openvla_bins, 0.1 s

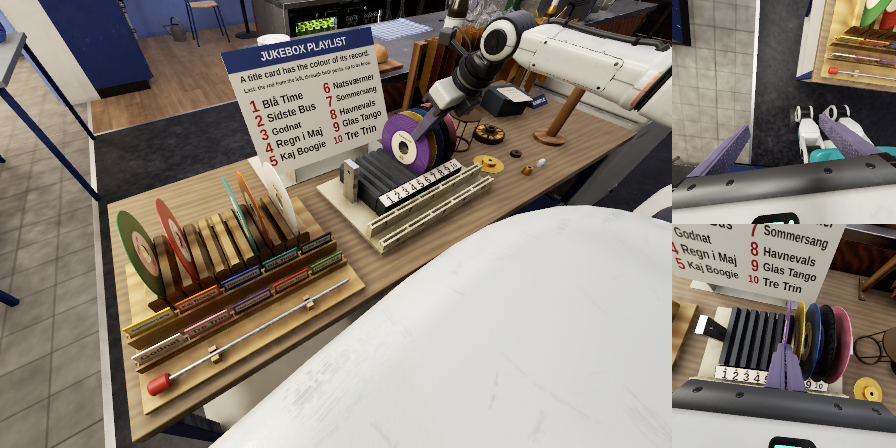R 203 -220 670, -26 29 92, 82 -43 37, 1. L -343 241 109, 0 66 75, 68 -55 49, 128. Base. Head -41 49. Camera 1303, 0 -66 -75

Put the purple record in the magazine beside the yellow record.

128 128 128 128 128 128 25 128 128 128 128 128 128 255 128 128 128 128 128
